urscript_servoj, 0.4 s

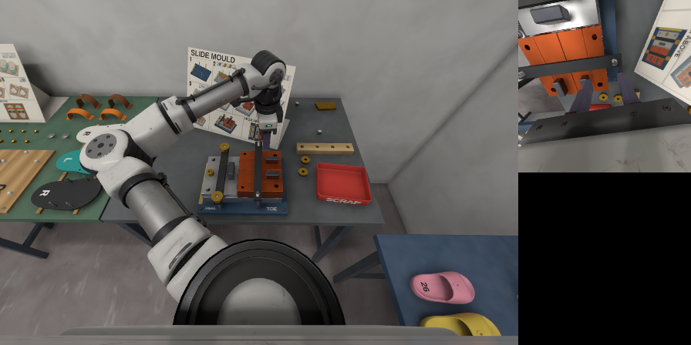R joints -52 89 81 110 -92 -98 27, 709 -19 135, 1 0 -100, 100 8 1, 45. Torso joints 644. Base. Head 0 54. Camera 243 0 606, 58 0 -81, 0 -100 0
servoj([-0.9102, 1.5539, 1.4187, 1.9187, -1.5995, -1.7183, 0.4776])
rq_move(151)
set_torso([0.644])
set_base([0.000, 0.000, 0.0000])
set_head([0.0009, 0.9487])

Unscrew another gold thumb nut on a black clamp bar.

servoj([-1.0581, 1.5456, 1.3972, 1.8387, -1.5800, -1.7480, 1.5795])
set_torso([0.646])
set_base([0.000, 0.000, 0.0002])
set_head([-0.0014, 0.9482])
